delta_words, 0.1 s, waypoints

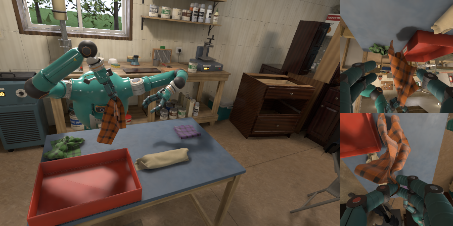R -227 369 821, 39 91 12, -29 0 96, 0, tips 0 -6 142, 12 7 145, -12 6 144. L -68 470 948, -68 55 -48, 56 -3 -83, 68, tips 0 43 145, 12 -42 146, -12 -42 146. Base. Camera 689, 5 46 89, 99 -11 0

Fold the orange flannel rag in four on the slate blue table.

R right 4 up 16 near 1 tipnear 1 ccw 6 tipright 2 open 1t500515491i500488494m500487494 L right 1 up 4 tipnear 1 tipleft 2 open 1t500499500i500500500m500499500 B500500500
